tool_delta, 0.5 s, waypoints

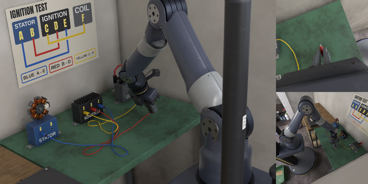R 17 724 1522, 32 87 38, 75 1 -66, 11. Base. Camera 774, -2 39 92, 100 5 0

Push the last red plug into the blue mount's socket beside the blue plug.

R399444427534500442489 B500500500
